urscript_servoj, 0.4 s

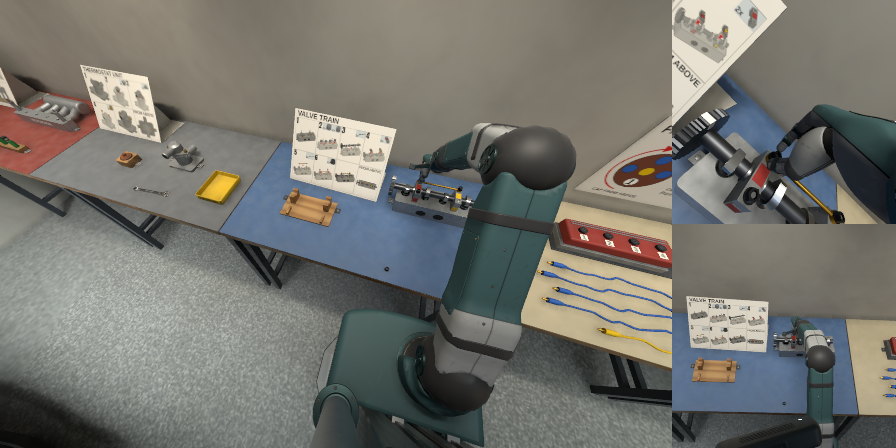R joints -2 38 96 7 0, 700 32 145, 4 0 -100, 100 2 4, 7, tips 16 31 125, 16 61 125, 6 44 69. Torso joints 702. Base. Camera 8 191 780, 52 14 -84, 26 -97 0
servoj([-0.0263, 0.6658, 1.6763, 0.1175, 0.0022])
rq_move(237)
set_thumb([0.016, 0.031, 0.125])
set_index([0.016, 0.061, 0.125])
set_middle([0.006, 0.044, 0.069])
set_torso([0.702])
set_base([0.000, 0.000, 0.0000])

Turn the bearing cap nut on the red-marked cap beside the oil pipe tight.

rq_move(255)
set_thumb([0.004, 0.037, 0.124])
set_index([0.028, 0.056, 0.125])
set_middle([0.006, 0.044, 0.068])
set_base([0.000, 0.000, -0.0004])
